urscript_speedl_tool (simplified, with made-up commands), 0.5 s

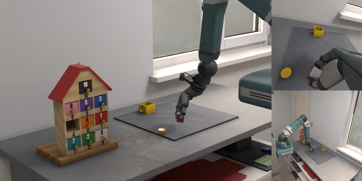R 164 575 1718, -32 91 -27, -17 23 96, 21, tips 15 28 124, 22 63 125, 4 64 125. Base. Camera 638, -1 26 97, 100 3 0

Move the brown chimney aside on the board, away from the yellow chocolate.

speedl(in_tool([-0.051, 0.001, 0.035, -0.02, 0.06, 0.14]), a=5)
rq_move(239)
set_thumb([0.000, -0.010, 0.002])
set_index([0.000, 0.005, 0.002])
set_middle([0.000, 0.002, 0.002])
set_base([0.000, 0.000, 0.000])
